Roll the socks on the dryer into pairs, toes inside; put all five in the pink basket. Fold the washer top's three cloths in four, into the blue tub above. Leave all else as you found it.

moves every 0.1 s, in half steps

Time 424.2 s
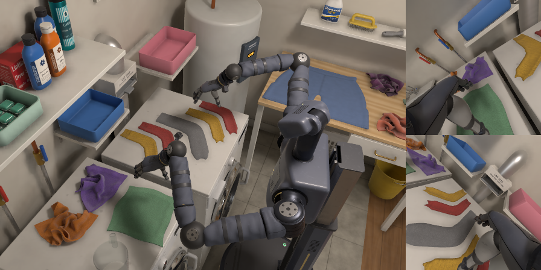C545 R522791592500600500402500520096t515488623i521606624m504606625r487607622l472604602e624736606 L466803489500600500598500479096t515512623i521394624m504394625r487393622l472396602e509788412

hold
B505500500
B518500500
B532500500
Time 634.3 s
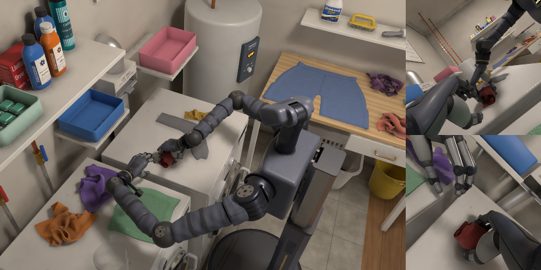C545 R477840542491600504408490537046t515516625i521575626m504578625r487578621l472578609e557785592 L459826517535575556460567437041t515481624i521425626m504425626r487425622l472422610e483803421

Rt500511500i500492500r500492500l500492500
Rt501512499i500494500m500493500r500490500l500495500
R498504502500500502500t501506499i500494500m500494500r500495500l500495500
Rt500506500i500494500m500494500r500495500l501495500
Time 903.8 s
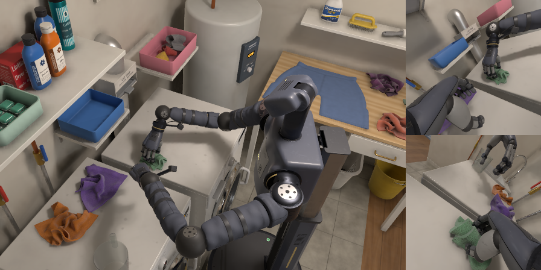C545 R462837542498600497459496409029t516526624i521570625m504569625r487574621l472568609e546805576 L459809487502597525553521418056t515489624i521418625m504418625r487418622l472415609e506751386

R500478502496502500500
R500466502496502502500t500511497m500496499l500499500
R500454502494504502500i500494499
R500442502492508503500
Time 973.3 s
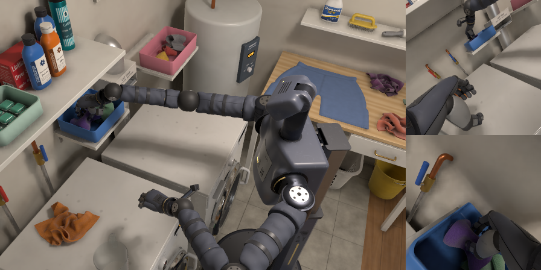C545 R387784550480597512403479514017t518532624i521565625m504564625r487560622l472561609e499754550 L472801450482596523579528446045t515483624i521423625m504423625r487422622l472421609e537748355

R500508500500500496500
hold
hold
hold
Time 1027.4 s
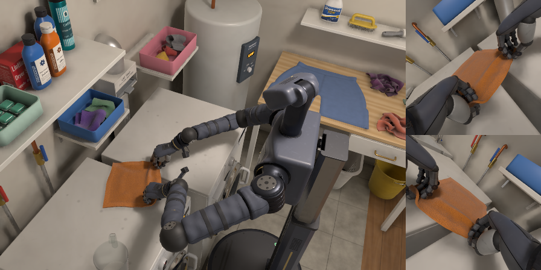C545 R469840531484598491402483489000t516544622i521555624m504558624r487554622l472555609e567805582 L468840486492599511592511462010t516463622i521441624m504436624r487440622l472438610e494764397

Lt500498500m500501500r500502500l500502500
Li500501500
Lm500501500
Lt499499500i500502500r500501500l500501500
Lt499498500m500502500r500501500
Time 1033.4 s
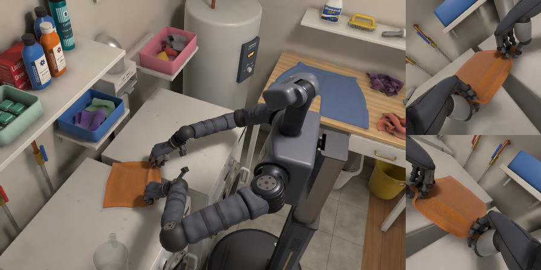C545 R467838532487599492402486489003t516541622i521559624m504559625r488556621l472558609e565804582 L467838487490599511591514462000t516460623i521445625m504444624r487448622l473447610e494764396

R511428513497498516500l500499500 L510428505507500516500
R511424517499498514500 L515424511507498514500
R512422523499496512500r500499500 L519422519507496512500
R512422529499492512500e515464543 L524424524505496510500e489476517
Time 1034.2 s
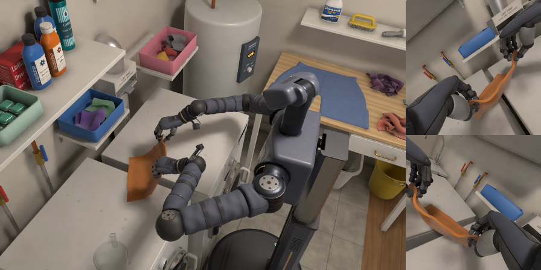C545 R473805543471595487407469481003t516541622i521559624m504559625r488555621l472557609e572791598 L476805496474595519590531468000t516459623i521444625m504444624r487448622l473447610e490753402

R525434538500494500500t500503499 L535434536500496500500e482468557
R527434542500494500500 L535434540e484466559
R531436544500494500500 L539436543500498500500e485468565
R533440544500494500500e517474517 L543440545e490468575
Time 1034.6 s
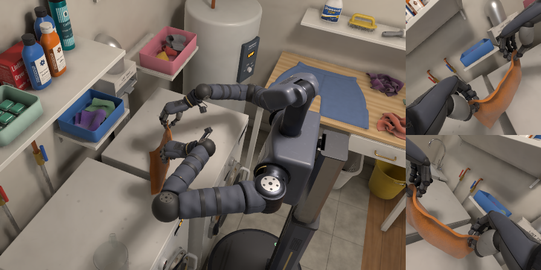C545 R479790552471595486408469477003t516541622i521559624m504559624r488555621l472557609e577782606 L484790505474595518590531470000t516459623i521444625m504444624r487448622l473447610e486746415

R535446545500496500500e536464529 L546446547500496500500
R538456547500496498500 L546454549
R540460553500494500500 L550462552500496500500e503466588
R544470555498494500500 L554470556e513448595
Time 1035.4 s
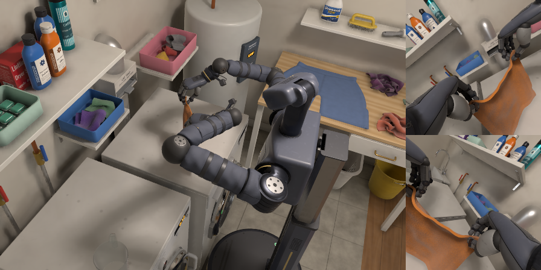C545 R499775576473595484410469470003t517541622i521559624m504559624r488555621l472557609e604764617 L508775530473595516592531475000t516459623i521444625m504444624r487448622l473447610e493722455

R546490551500496498500 L554488552500496500500e546468575
R535492538500496500500 L541492541e538478555
R517496519 L522496520
R504498506
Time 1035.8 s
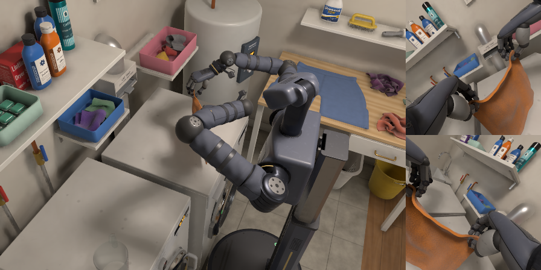C545 R506773585473595483411469467003t517541622i521559624m504559624r488555621l472557609e615755617 L517773539472595516592531477000t516459623i521444625m504444624r487448622l473447610e501716467

L498500498
R498500498
hold
R502500500
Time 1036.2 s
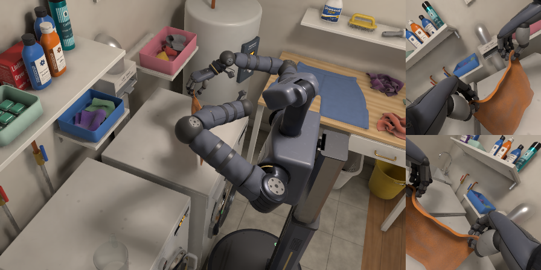C545 R506773585473595483411469467003t517541622i521559624m504559624r488555621l472557609e615755617 L517773539472595516592531477000t516459623i521444625m504444624r487448622l473447610e501716467

hold
R502500498
hold
hold
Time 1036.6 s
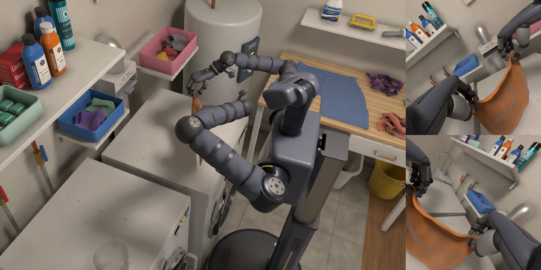C545 R507773585473595483411469467003t517541622i521559624m504559624r488555621l472557609e616754617 L517773539472595516592531477000t516459623i521444625m504444624r487448622l473447610e501716467

hold
hold
hold
hold
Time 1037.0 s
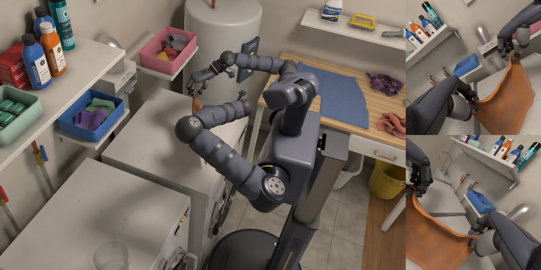C545 R507773585473595483411469467003t517541622i521559624m504559624r488555621l472557609e616754617 L517773539472595516592531477000t516459623i521444625m504444624r487448622l473447610e501716467

hold
hold
hold
hold
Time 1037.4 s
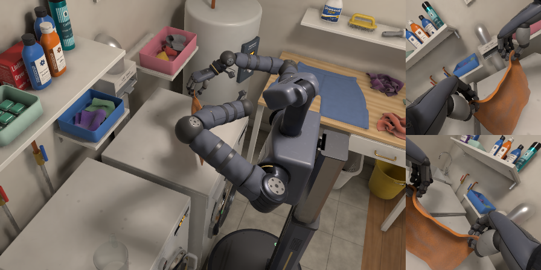C545 R507773585473595483411469467003t517541622i521559624m504559624r488555621l472557609e616754617 L517773539472595516592531477000t516459623i521444625m504444624r487448622l473447610e501716467

hold
hold
hold
hold
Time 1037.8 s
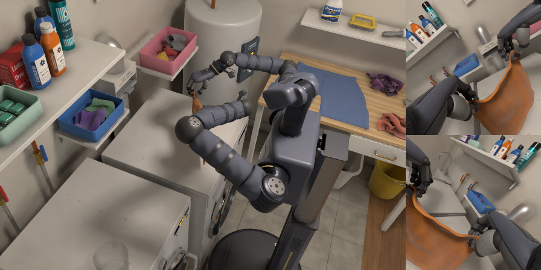C545 R507773585473595483411469467003t517541622i521559624m504559624r488555621l472557609e616754617 L517773539472595516592531477000t516459623i521444625m504444624r487448622l473447610e501716467

hold
hold
hold
hold
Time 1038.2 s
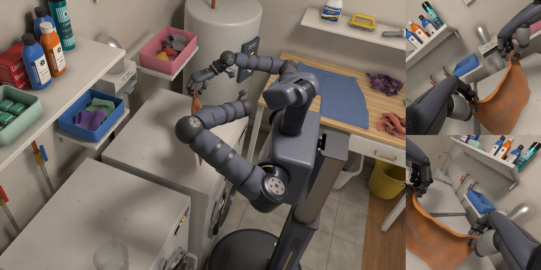C545 R507773585473595483411469467003t517541622i521559624m504559624r488555621l472557609e616754617 L517773539472595516592531477000t516459623i521444625m504444624r487448622l473447610e501716467

hold
hold
hold
hold
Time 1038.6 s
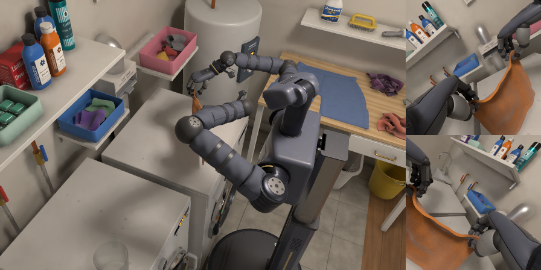C545 R507773585473595483411469467003t517541622i521559624m504559624r488555621l472557609e616754617 L517773539472595516592531477000t516459623i521444625m504444624r487448622l473447610e501716467

hold
hold
hold
hold
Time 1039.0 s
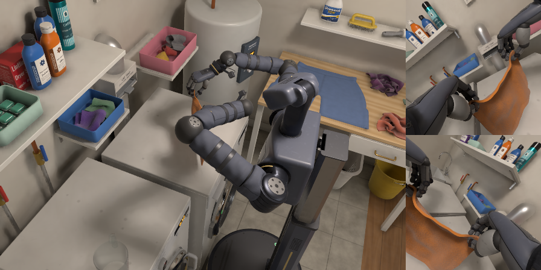C545 R507773585473595483411469467003t517541622i521559624m504559624r488555621l472557609e616754617 L517773539472595516592531477000t516459623i521444625m504444624r487448622l473447610e501716467

hold
hold
hold
hold
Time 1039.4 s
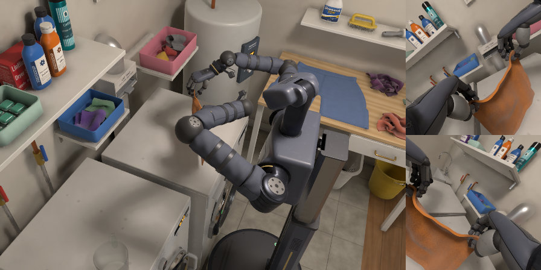C545 R507773585473595483411469467003t517541622i521559624m504559624r488555621l472557609e616754617 L517773539472595516592531477000t516459623i521444625m504444624r487448622l473447610e501716467

hold
hold
hold
hold
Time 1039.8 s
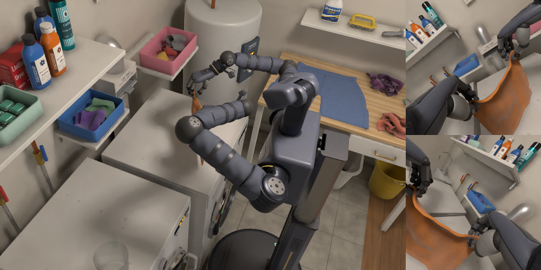C545 R507773585473595483411469467003t517541622i521559624m504559624r488555621l472557609e616754617 L517773539472595516592531477000t516459623i521444625m504444624r487448622l473447610e501716467

hold
hold
hold
hold
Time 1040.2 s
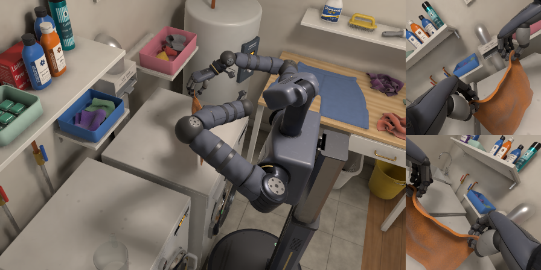C545 R507773585473595483411469467003t517541622i521559624m504559624r488555621l472557609e616754617 L517773539472595516592531477000t516459623i521444625m504444624r487448622l473447610e501716467

hold
hold
hold
hold
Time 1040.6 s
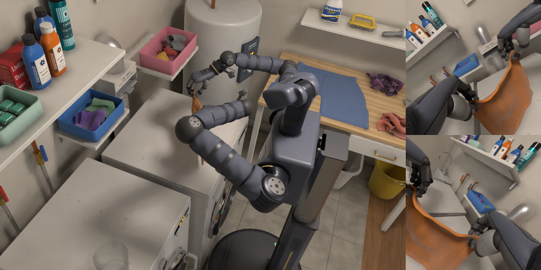C545 R507773585473595483411469467003t517541622i521559624m504559624r488555621l472557609e616754617 L517773539472595516592531477000t516459623i521444625m504444624r487448622l473447610e501716467

hold
hold
hold
hold
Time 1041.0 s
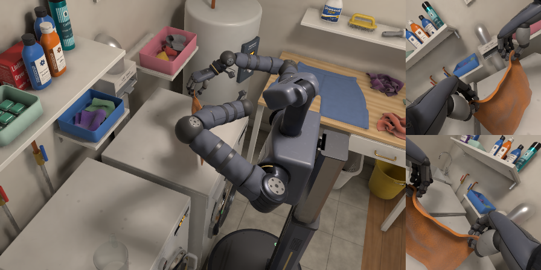C545 R507773585473595483411469467003t517541622i521559624m504559624r488555621l472557609e616754617 L517773539472595516592531477000t516459623i521444625m504444624r487448622l473447610e501716467

hold
hold
hold
hold
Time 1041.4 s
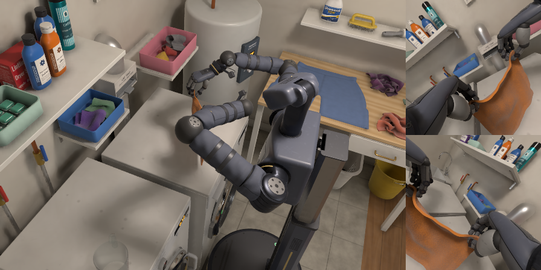C545 R507773585473595483411469467003t517541622i521559624m504559624r488555621l472557609e616754617 L517773539472595516592531477000t516459623i521444625m504444624r487448622l473447610e501716467

hold
hold
hold
hold
R496518498 L496518498
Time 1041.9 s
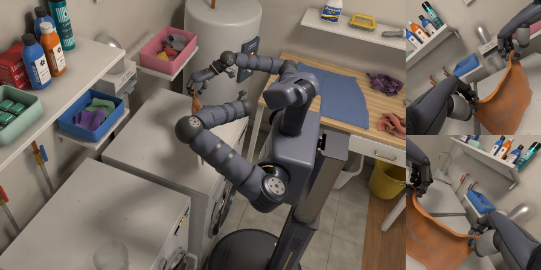C545 R506774585473595483411469467003t517541622i521559624m504559624r488555621l472557609e616754617 L517774539472595516592531477000t516459623i521444625m504444624r487448622l473447610e501716467

R488538497 L490538497e488534503
R473542494 L473542494e477550492
R457536491 L457536491e468554476
R445530486 L445530486e465558464
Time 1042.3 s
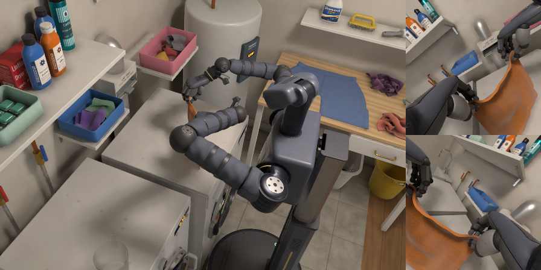C545 R499783583473595483411469467003t517541622i521559624m504559624r488555621l472557609e610762617 L510782537472595516592531477000t516459623i521444625m504444624r487448622l473447610e497725465

R439526484 L439530483e469550458
R439532484 L439534483e475532456
R441540484 L439538486
R441548486 L441546486e481532459
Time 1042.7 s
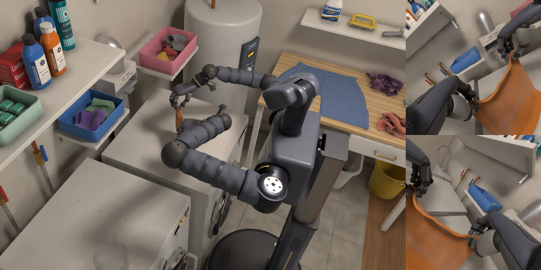C545 R486791580474595483411469467003t517541622i521559624m504559624r488555621l472557609e596773614 L496790534472595516592531477000t516459623i521444625m504444624r487448622l473447610e491733455

R441554486 L443554486e483542463
R443556486 L443558486
R445558486 L443560486
R453558487 L451558488
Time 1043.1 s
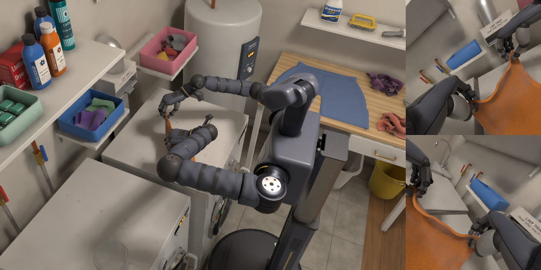C545 R473804577474595483411469467003t517541622i521559624m504559624r488555621l472557609e584782609 L484804531472595516592531477000t516459623i521444625m504444624r487448622l473447610e487742448

R461554491 L461554491
R476542496 L475540494e498518494
R488526499 L488526497
R498512498 L498510498
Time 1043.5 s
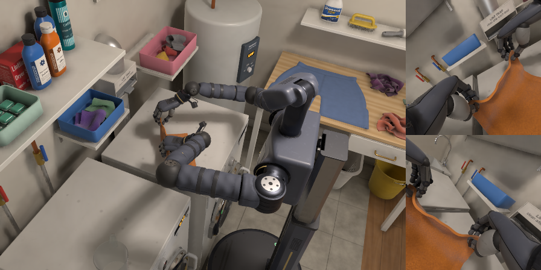C545 R468812576474595483411469467003t517541622i521559624m504559624r488555621l472557609e579786605 L479812530472595516592531477000t516459623i521444625m504444624r487448622l473447610e487747445

hold
hold
L500500500
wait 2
R498498500
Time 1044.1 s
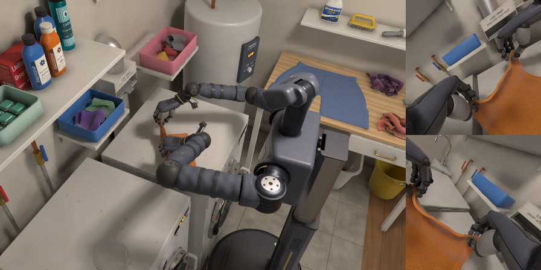C545 R468812576473595483411469467003t517541622i521559624m504559624r488555621l472557609e579786605 L479812530472595516592531477000t516459623i521444625m504444624r487448622l473447610e487747445

hold
hold
R500500500
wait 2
R535512507 L531510508
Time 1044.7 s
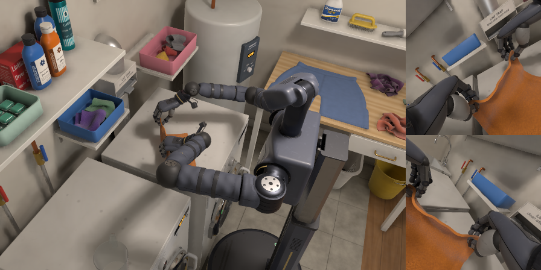C545 R468812576473595483411469467003t517541622i521559624m504559624r488555621l472557609e579786604 L479812530472595516592531477000t516459623i521444625m504444624r487448622l473447610e487747445

R567526515 L559526514
R576540518 L569542517e516536549
R567554517 L565554515e518540547
R557562512 L557562512e522546547
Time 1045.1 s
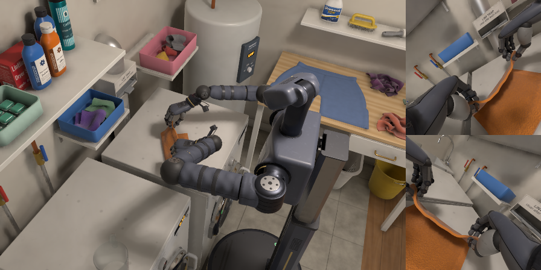C545 R483821579473595483411469467003t517541622i521559624m504559624r488555621l472557609e595786608 L493821533472595516592531477000t516459623i521444625m504444624r487448622l473447610e490755455

R549562510 L551562510e523550540
R547556509 L545556509e524566524
R543548509 L543548509e525578510
R535540507 L537540507e524574502
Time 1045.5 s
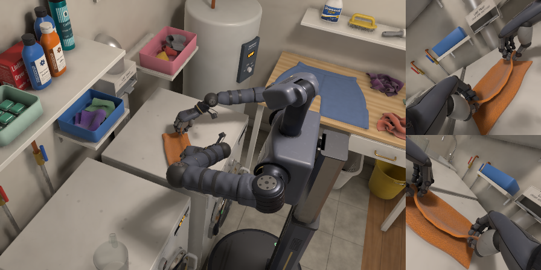C545 R493833582473595483411469467003t517541622i521559624m504559624r488555621l472557609e605785609 L503833535472595516592531477000t516459623i521444625m504444624r487448622l473447610e495769460

R527532508 L527532506e522560500
R514518503 L512518503e514534499
Le504510500
R500500500
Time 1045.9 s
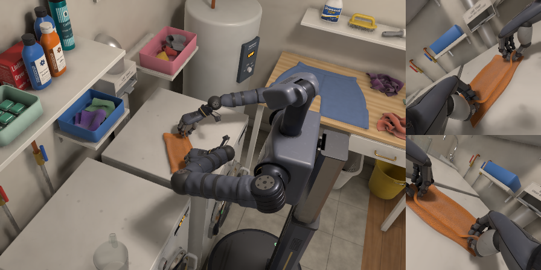C545 R497838583473595483411469467003t517541622i521559624m504559624r488555621l472557609e608785609 L507838536472595516592531477000t516459623i521444625m504444624r487448622l473447610e498777460

hold
hold
hold
R508500501 L510500501
R516500503 L516502503e510518503
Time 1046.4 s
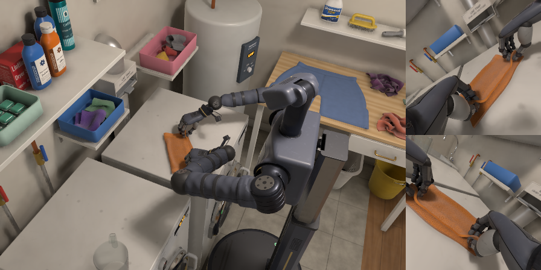C545 R498838583473595483411469467003t517541622i521559624m504559624r488555621l472557609e608785609 L508838537472595516592531477000t516459623i521444625m504444624r487448622l473447610e498777461

R514500503502500496500 L514502503500500496500t500497499i499503499r500498500l500498500e510522497
R510500501501500492500 L510500503497500492500t500504501i500498500m500497501r500493500l500495500e507522491
R510500501503500492500t499499500i500499500m500501500r500502500l500502500 L510500503497500492500t500511501i500492500m500492501r500489500l500491500e508520493
R514500503503500492500t499493502i500503501m500504501r500507500l500507500 L514500503497500492500t500508501i500495500m500495501r500492500l500494499e508518497
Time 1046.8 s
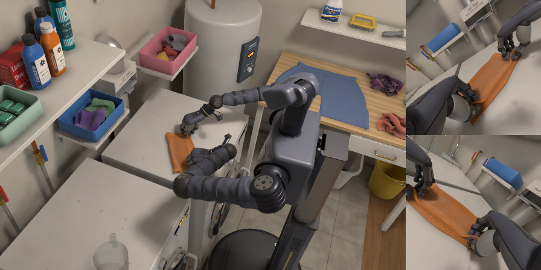C545 R501838584478596485409474467004t516540622i521559625m504559624r488556621l472558609e610782610 L511838537477596514594526477011t515466624i521440625m504439625r487440622l473440609e500782459

R518498503503500492500t499485502i500509501m500509501r500512500l500512500 L518498503497500492500t500512500i500489500m500491500r500489500l500491500e510518499
R520498503501500492500t499490502i500506501m500505501r500508500l500508500 L520498505499500492500t500504500i500496500m500497500r500496500e512520499
R520498503502500494500t499487501i500510500m500509500r500511500l500510500 L520498505500500494500t500509500i500491500m500491500r500490500l500488500e512520501
R518494505502500494500t500496500i500503500m500502500r500503500l500503500 L518494505498500494500t500503500i500497500m500496500r500497500l500494500e512520501
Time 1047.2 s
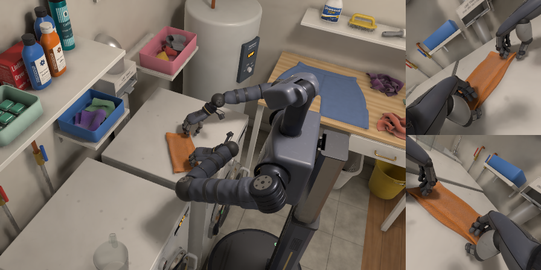C545 R506837584484598486408480466028t515526625i521568625m504569625r488569621l472571609e611779611 L515837538482598513595520476028t515475624i521431625m504432625r487431622l473430609e502786459

R516478505502500496500t500490500i500510500m500509500r500510500l500510500 L518476505500500494500t500510500i500491500m500490500r500490500l500489500e512518501
R516462501502500496500t500498500i500502500m500502500r500502500l500502500 L514462501500502496500t500503500i500497500m500497500r500497500l500497500e506512496
R512466493502506496500t500493500i500506500m500507500r500506500l500506500 L495466486500512496500t500507500i500494500m500494500r500494500l500494500e486498471
R501476486500512496500t500497500i500502500m500503500r500502500l500502500 L474476472502522494500t500503500m500497500e466482442
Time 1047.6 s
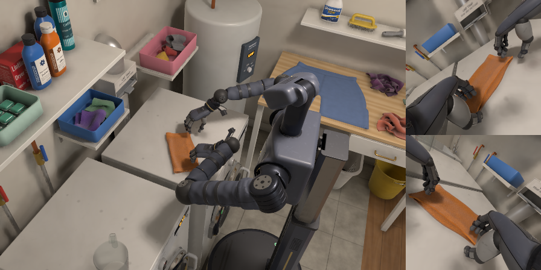C545 R509831584486598488406483469040t515520624i521574626m504574625r488575622l472577610e614773613 L516831537487598514594517470041t515481624i521425625m504425625r487424622l473423609e502788457

R497482480498516496500t500496500i500504500m500504500r500504500l500504500 L461480463502530494500t500504500i500496500m500497500r500497500l500496500e454470421
R496484476498518496500t500497500m500502500 L459480461502534494500m500498500r500498500e455462413
R498482476498520496500 L463482465502534494500e463462410
R500482476498522496500i500501500m500501500r500501500l500501500 L466484468502534496500t500501500i500499500l500499500e472462414
